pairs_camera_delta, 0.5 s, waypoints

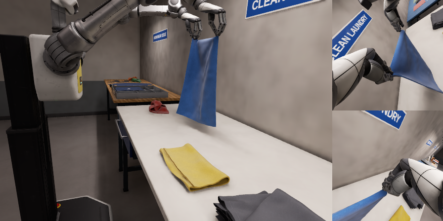R 252 -375 964, 22 92 32, 80 2 -60, 0, tips 17 41 134, 23 50 134, 9 53 136, -11 51 131. L 170 -434 1187, 21 92 32, -80 -2 60, 0, tips 17 -39 136, 24 -51 135, 5 -54 135, -11 -52 131. Base. Camera 1227, 3 -97 -24

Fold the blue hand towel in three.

R: position x=-3 y=-2 z=-2 rotation rx=+0.0 ry=+0.0 rz=-0.1 thumb thumb_x=+3 thumb_y=+28 thumb_z=-12 index index_x=-4 index_y=-14 index_z=-7 middle middle_x=-2 middle_y=-11 middle_z=-6 ring ring_x=+0 ring_y=+0 ring_z=-1 | L: position x=-3 y=-2 z=-2 rotation rx=+0.0 ry=+0.0 rz=-0.1 grip=+1 thumb thumb_x=+5 thumb_y=-35 thumb_z=-16 index index_x=-4 index_y=+14 index_z=-7 middle middle_x=+0 middle_y=+8 middle_z=-4 ring ring_x=+0 ring_y=-1 ring_z=+0 | base forward=+22 left=+0 turn_left=+0.0
